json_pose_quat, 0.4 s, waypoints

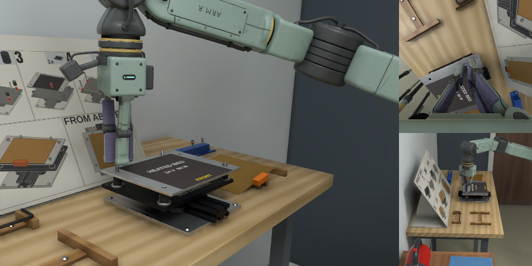R 441 605 94, 0 0 -100, 97 24 0, 6. Base. Camera -159 628 259, 95 -24 -21, -23 -97 5
{"arm": {"position": [0.441, 0.605, 0.094], "rotation": [0.001, 0.617, 0.787, 0.001], "gripper": 0.006}, "base": [0.000, 0.000, 0.000]}

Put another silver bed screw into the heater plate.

{"arm": {"position": [0.441, 0.605, 0.084], "gripper": 0.004}, "base": [0.000, 0.001, 0.000]}
